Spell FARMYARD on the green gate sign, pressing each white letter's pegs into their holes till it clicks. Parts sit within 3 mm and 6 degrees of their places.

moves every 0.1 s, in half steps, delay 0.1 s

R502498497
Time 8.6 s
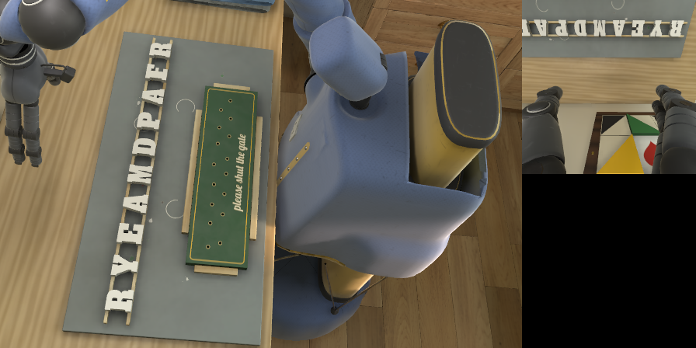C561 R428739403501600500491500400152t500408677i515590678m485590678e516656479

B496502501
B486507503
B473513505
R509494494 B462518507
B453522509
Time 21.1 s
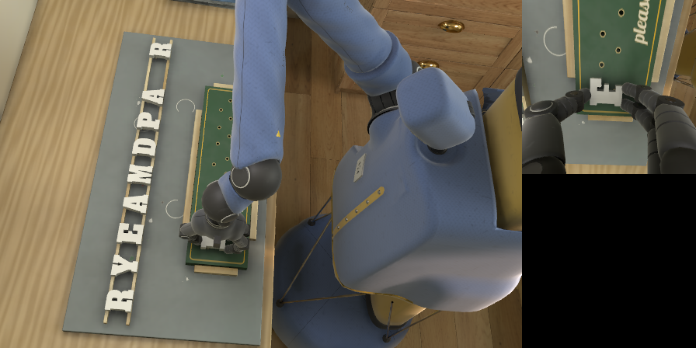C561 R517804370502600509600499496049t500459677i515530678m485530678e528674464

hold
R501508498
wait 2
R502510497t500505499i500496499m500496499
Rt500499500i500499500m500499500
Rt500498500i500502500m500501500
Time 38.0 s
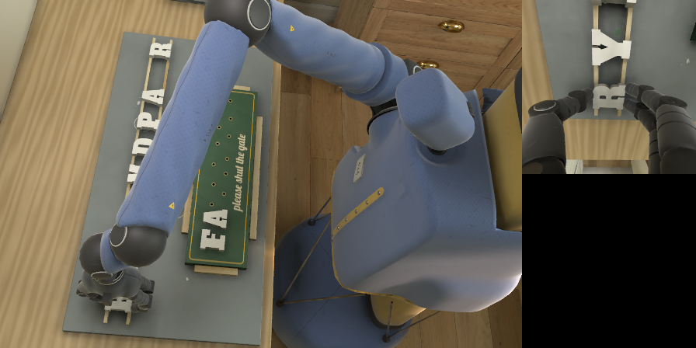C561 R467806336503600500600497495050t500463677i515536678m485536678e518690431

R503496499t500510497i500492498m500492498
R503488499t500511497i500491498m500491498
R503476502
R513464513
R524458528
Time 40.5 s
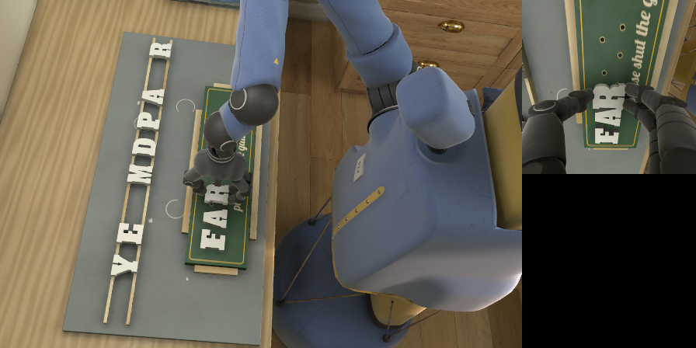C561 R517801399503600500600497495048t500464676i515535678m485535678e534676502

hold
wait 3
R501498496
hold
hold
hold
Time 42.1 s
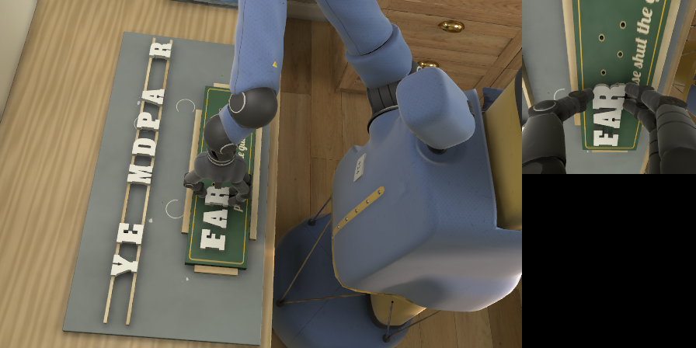C561 R517803399503600500600497496048t500464676i515535678m485535678e533677501

R503508499
hold
R501502498
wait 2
Rt500505499i500496499m500496499
R501502498t500499500i500499500m500499500
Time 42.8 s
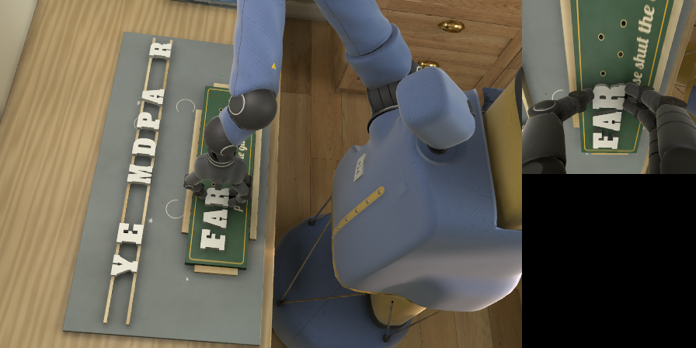C561 R517804399503600500600497496048t500464676i515535678m485535678e532678501

Rt500498500i500501500m500501500
Rt500497500i500503500m500503500
Rt500496500i500504500m500504500
R501498498t500491501i500508500m500508500
R501488498t500486501i500509500m500509500
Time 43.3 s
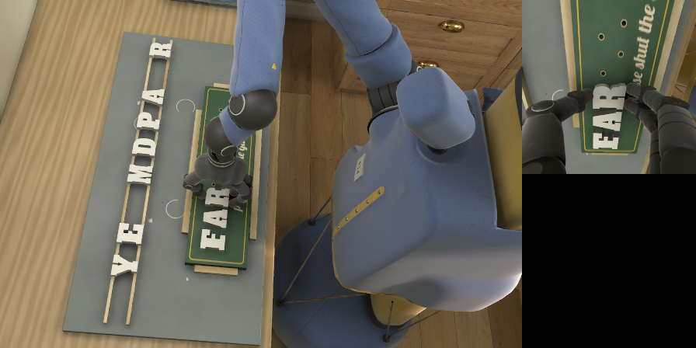C561 R517804399503600500600497496057t500460676i515540678m485540678e532678501

R499476497t500487500
R482472498t500495500e513488502
R463478497t500501500
R452488497500502500500
R452498497
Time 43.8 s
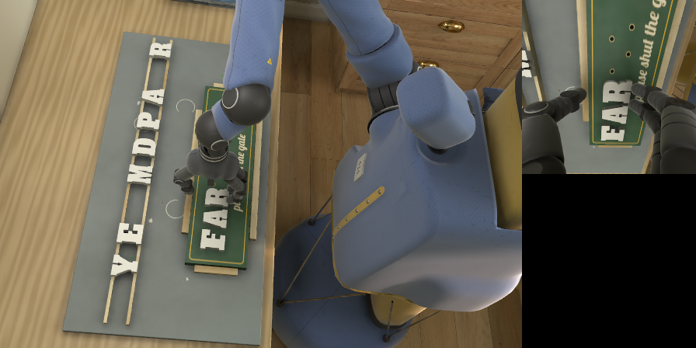C561 R509799399504600500600496495073t500451677i515547678m485547678e533676501

R465506498
R484512499
R497516498
R501518498
R501522498
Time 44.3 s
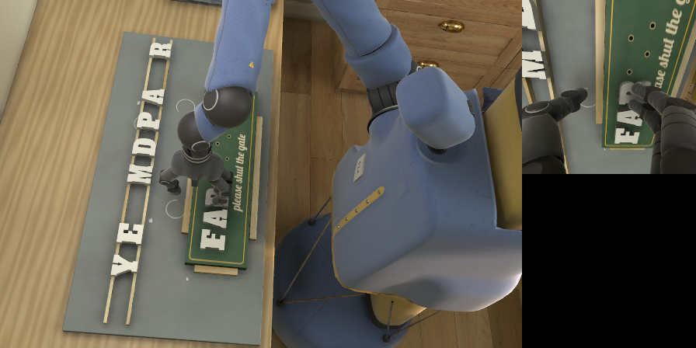C561 R505802399504600500600496495072t500451677i515547677m485546678e531679499

R501524498
R501524498m500503501e495506497
Ri500501503e498504499
Rm500504501
Ri500501504
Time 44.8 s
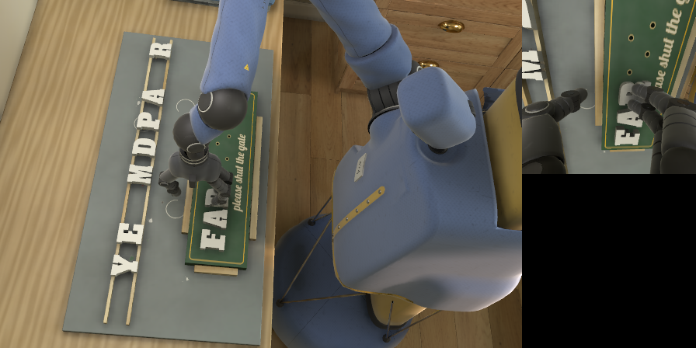C561 R505802399507600500600493495072t500451677i515547676m485545678e530679498

R503520499m500505501
Ri500500504
R503518499i500500505m500505501
R503510499m500506501
R502500501
R489486505
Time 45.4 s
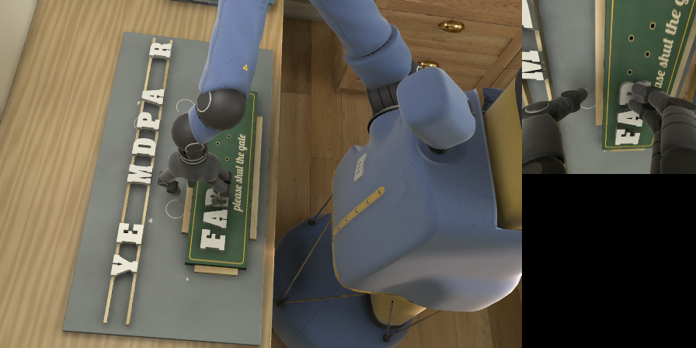C561 R504802399507600500600493495074t500451677i515547679m485547679e531679498

R472472510499500509500
R449466519i500499499m500498499
R429472525i500499498m500497499e507494507
R416486529i500500497e499498502
R416496529i500500498m500498500e492506497
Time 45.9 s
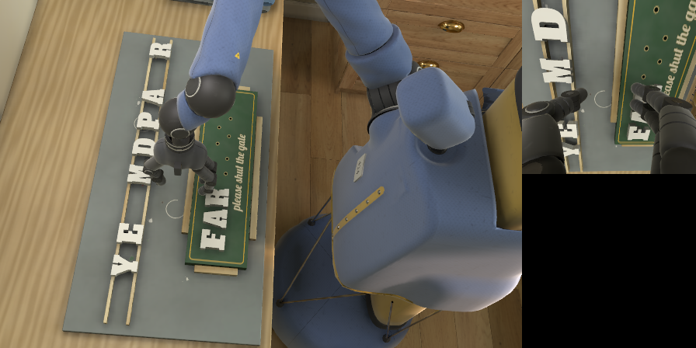C561 R489796405504600499600496495073t500451677i515547679m485548678e533677501

R420502526m500499500
R429504525
R446508520
R465512510
R482512505
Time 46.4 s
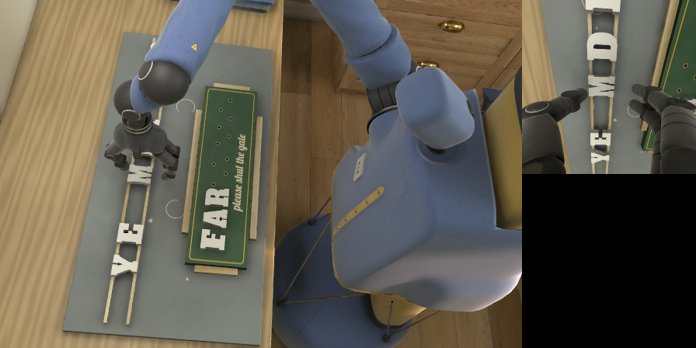C561 R472797411504600499600496495073t500451677i515547678m485547678e529680500

R496508499
R501502498
hold
R501498498
hold
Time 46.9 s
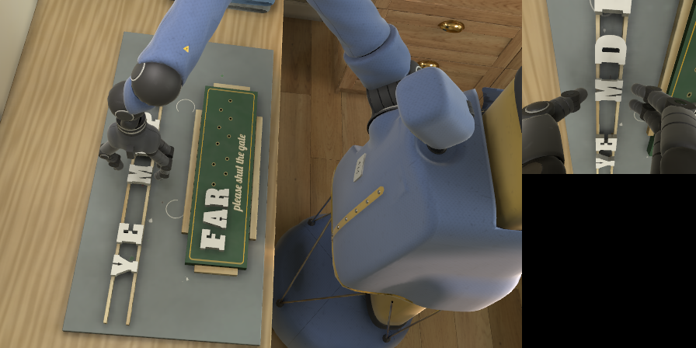C561 R471799412503600500600497495073t500451677i515547678m485547678e529681500

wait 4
R502512497t500505500i500495500m500495500
R502526497
R502530497t500505500i500495500m500495500e486512496
R502524497t500505500i500495500m500495500e489510495
R502514497t500505500i500495500m500495500
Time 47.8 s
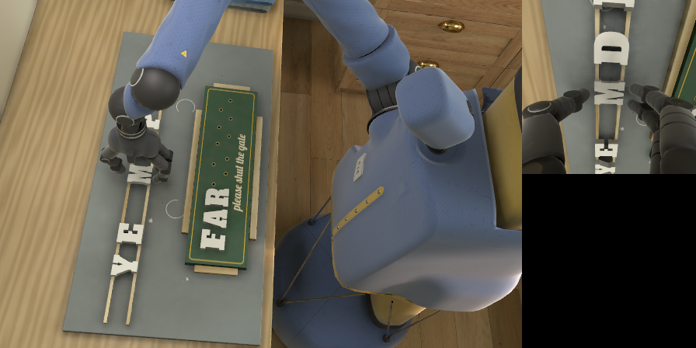C561 R471805411503600500600497495063t500456677i515542678m485543678e526683499

R503508499t500505500i500495500m500495500
Rt500505500i500495500m500495500
Rt500505500i500495500m500495500
Rt500505500i500495500m500495500
Rt500502500i500499500m500499500
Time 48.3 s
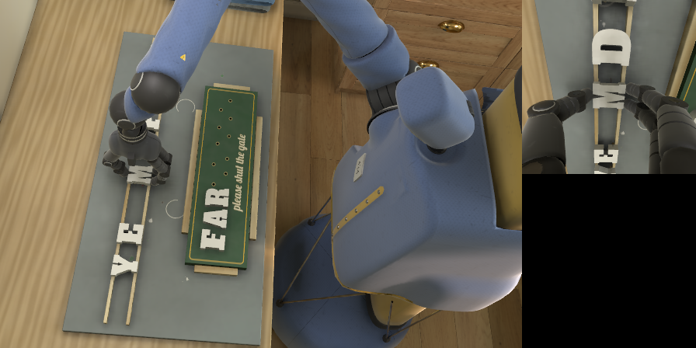C561 R471806411503600500600497495050t500463677i515536678m485536678e526684500

Rt500506498i500496499m500497499
Rt500509497i500494498m500494498
R501496498t500510497i500492498m500492498
R501488498t500510497i500492498m500492498
R504476498t500510498
R518464498
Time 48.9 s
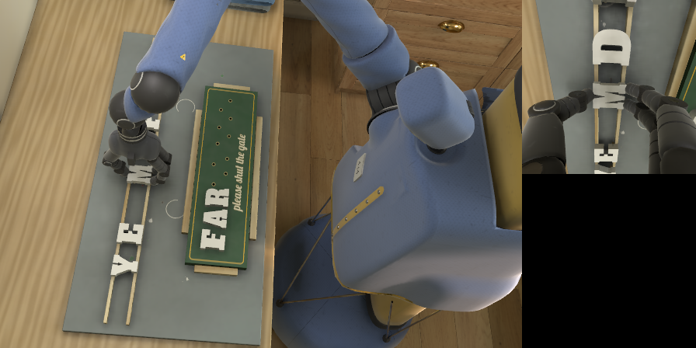C561 R471804411503600500600497495049t500464676i515535678m485535678e527683500

R537456498
R562462500
R581472501e530480527
R591486500e529484529
R597494502e525492531
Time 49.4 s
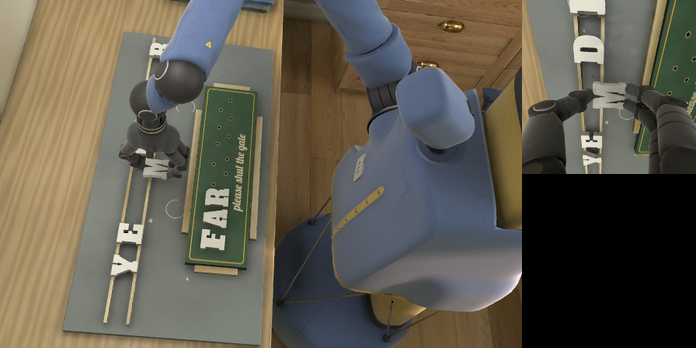C561 R485796411502600500600498495049t500464676i515535678m485535678e535677506

R600498501e521496533
R597500502e519498529
R591504500e515500524
R582510499e508502520
R560514499
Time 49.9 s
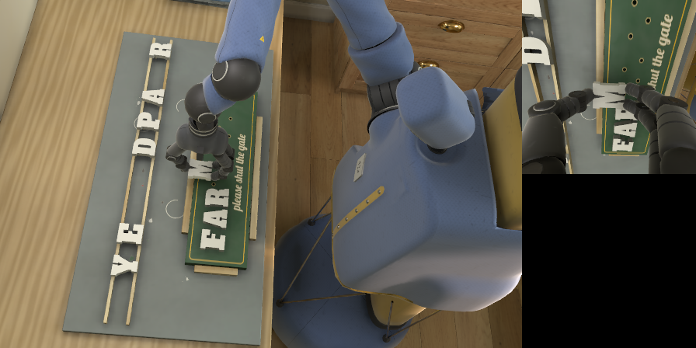C561 R513797412502600500600498495049t500464676i515535678m485535678e541675513

R539518499
R518518498
R507510497
hold
R501500498
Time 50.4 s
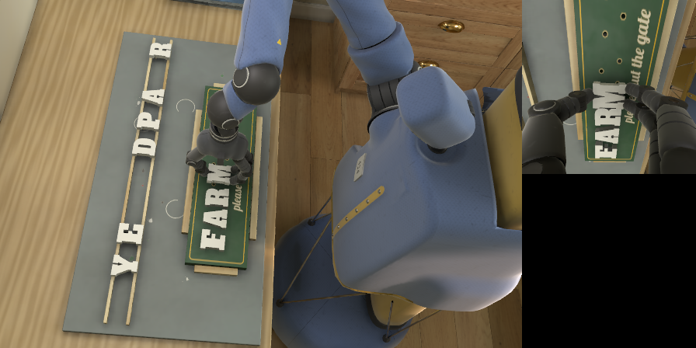C561 R518801412503600500600497495049t500464676i515535678m485535678e539677513

hold
hold
hold
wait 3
R504502498
R505506496500498500500
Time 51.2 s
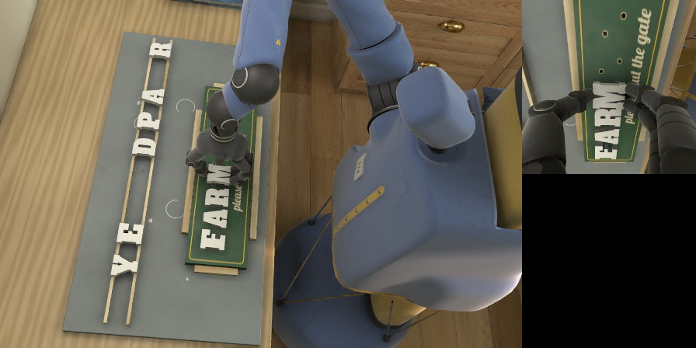C561 R518802412503600500600497495049t500464676i515535678m485535678e539677513

R504506498
R501504498
R501506498
R501506498
R503504499
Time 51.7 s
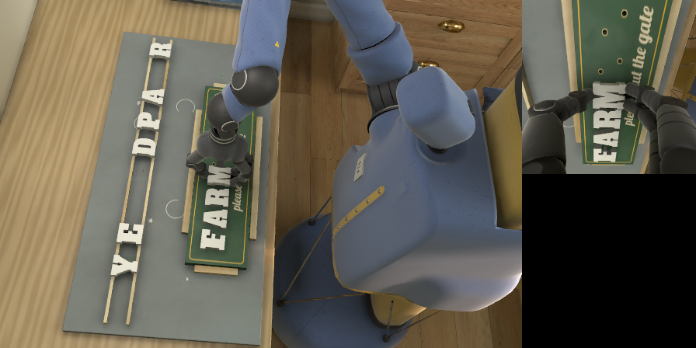C561 R518804412503600500600497496049t500464676i515535678m485535678e538678513

hold
hold
R502500497t500505499i500496499m500496499
R502502497t500501500i500500501m500500501
Rt500498500i500502500m500502500
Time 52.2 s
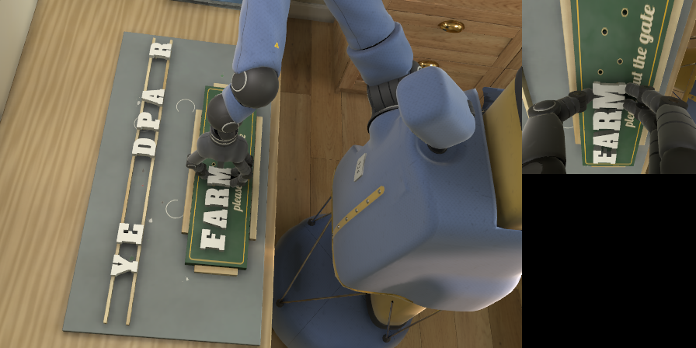C561 R518804412503600500600497496049t500464676i515536678m485536678e538678513

Rt500497500i500503500m500503500
Rt500496500i500504499m500504499
R501498498t500490501i500507500m500507500
R501488498t500486501i500508500m500508500
R498476499t500487500
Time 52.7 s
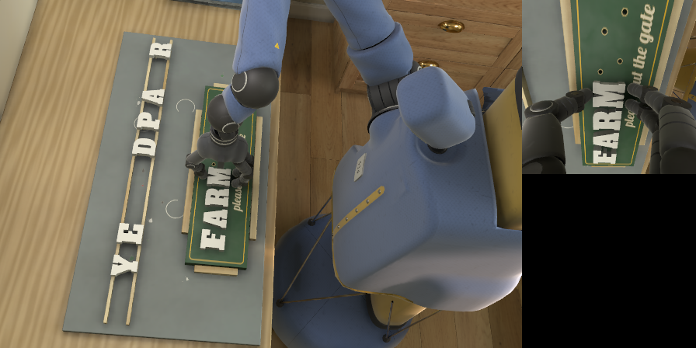C561 R518803412503600500600497496066t500455677i515543678m485543678e538678513

R484472499t500495500i500504500e512490503
R467476500t500501500m500502500e508492498
R455486499
R452498500502502501500
R467506500
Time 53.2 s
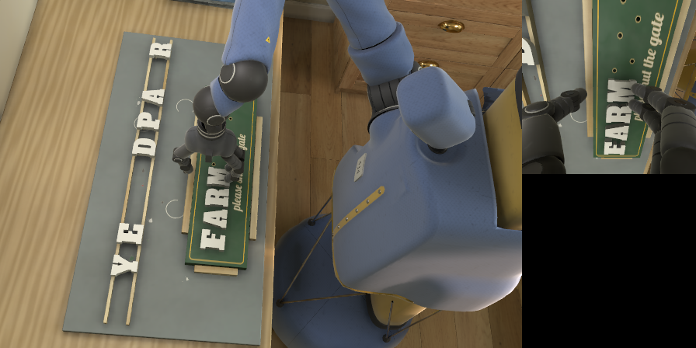C561 R509799412504600500600496495073t500451677i515547678m485547678e538677512

R484512499
R496516499
R501518498
R501522498
R501526498
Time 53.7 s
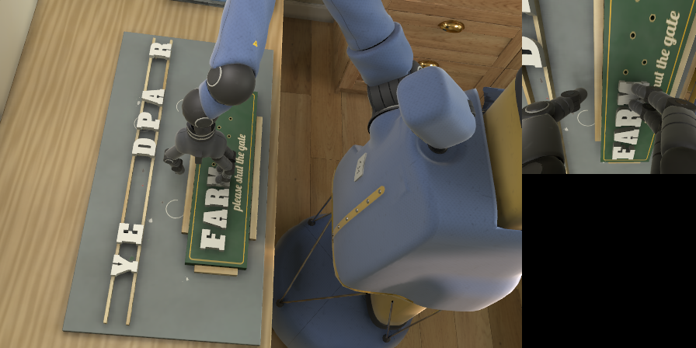C561 R506802412505600500600495495073t500451677i515546677m485547677e536679511

R501524498m500501502
Ri500501502
Ri500501503
Rm500501503
Ri500501503
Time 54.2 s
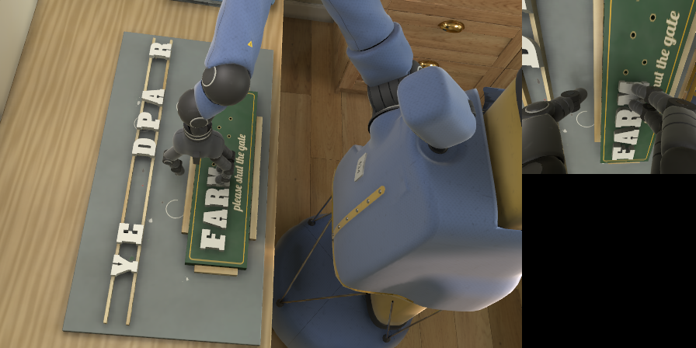C561 R506802412507600500600493495073t500451677i515547677m485547677e535680511

hold
hold
R504514498
R502502497e510492499
R495486482e512484489
R484470466i500501501m500501501e507482476
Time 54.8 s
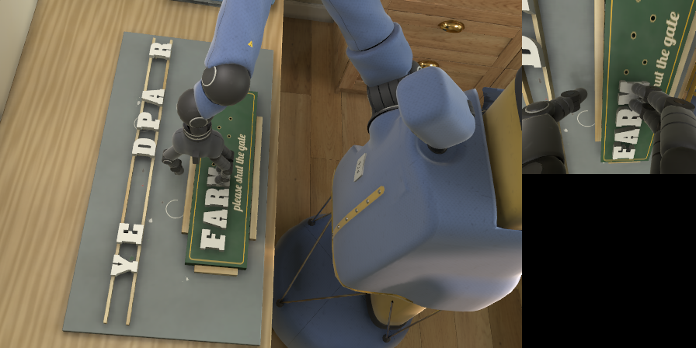C561 R504800410505600500600495495074t500451677i515548680m485548679e536678510

R472466445i500500499m500500499e494482455
R461474429i500499499m500499499e480488436
R452488420i500499499e470498425
R450496416499500502500e468504421
R452498417
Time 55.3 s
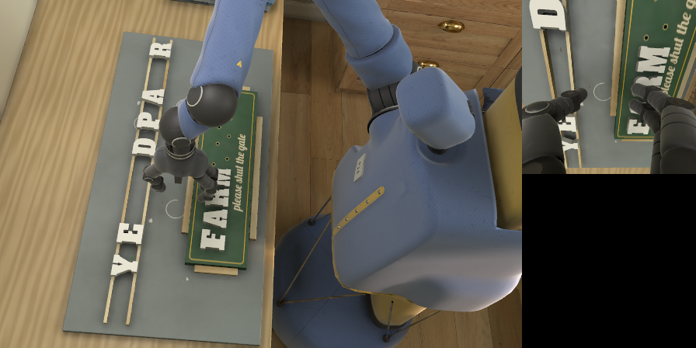C561 R492796391504600500600496495073t500451677i515547679m485547678e531676491

R452498417
R450500416
R450500416e475512414
R450498416e481512413
R452498417e483516414
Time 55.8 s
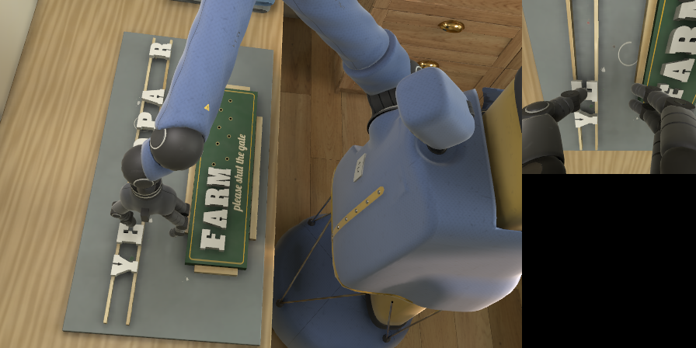C561 R477796369504600500600496495073t500451677i515547678m485547678e524678467

R454502421e482520419
R460506430e484522427
R469510448e486522445
R480514465e487520462
R489512481
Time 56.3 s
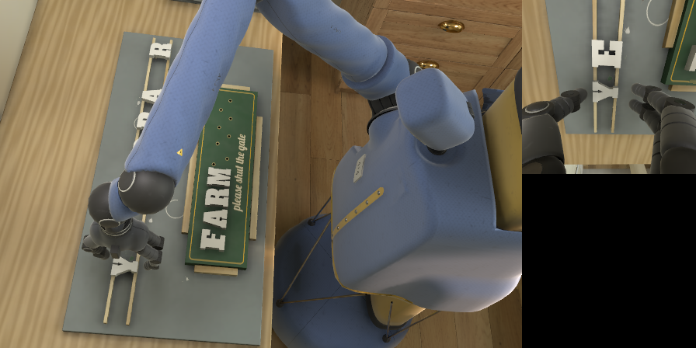C561 R468798354503600500600497495073t500451677i515547678m485547678e520683449

R497508491
hold
R503500499
hold
hold
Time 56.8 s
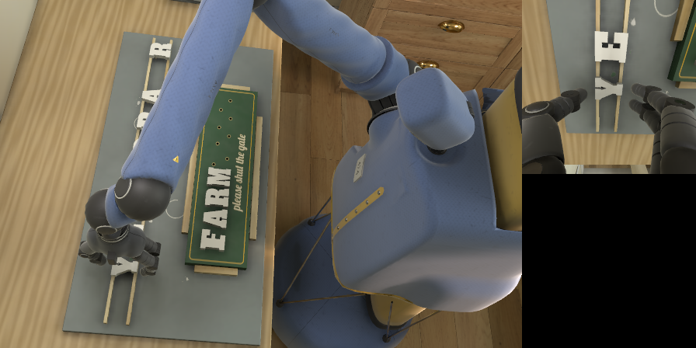C561 R468799354503600500600497495073t500451677i515547678m485547678e520684449

hold
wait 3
R503510499t500505500i500495500m500495500
R503524499
R500528500t500505500i500495500m500495500
R500522500t500505500i500495500m500495500
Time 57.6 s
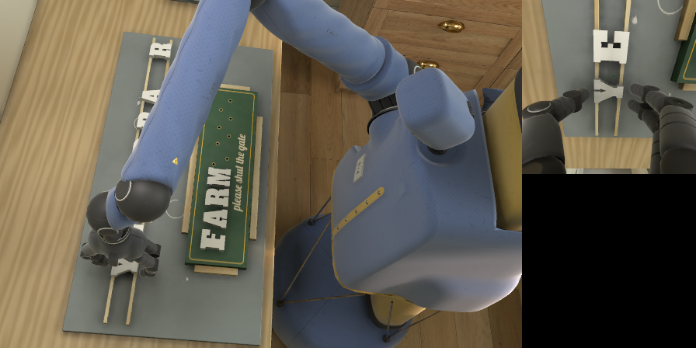C561 R468804354503600500600497495065t500456677i515543679m485543679e518686449

R503514499t500505500i500494500m500494500
R503506499t500505500i500494500m500494500
Rt500505500i500494500m500494500
Rt500505500i500494500m500494500
Rt500505500i500494500m500494500
